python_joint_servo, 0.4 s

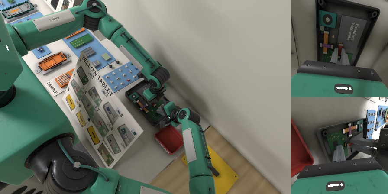R joints 63 56 -85 103 106 -50 32, 539 -175 20, -1 66 -75, 0 75 66, 0. L joints 87 1 -106 82 90 -73 -8, 541 -115 33, -1 -1 -100, 100 1 -1, 11. Torso joints 613. Base. Camera 114 -391 948, 40 30 -87, 74 -66 11
right.servo_j([1.106, 0.971, -1.479, 1.797, 1.856, -0.870, 0.563])
right.gripper.move(0.000)
left.servo_j([1.523, 0.011, -1.858, 1.429, 1.568, -1.272, -0.140])
left.gripper.move(0.011)
torso.move(0.613)
base.move(0.000, 0.000, 0.000)

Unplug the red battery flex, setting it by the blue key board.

right.servo_j([1.101, 0.961, -1.493, 1.785, 1.834, -0.867, 0.571])
left.servo_j([1.529, 0.012, -1.850, 1.428, 1.576, -1.282, -0.145])
left.gripper.move(0.000)
torso.move(0.612)
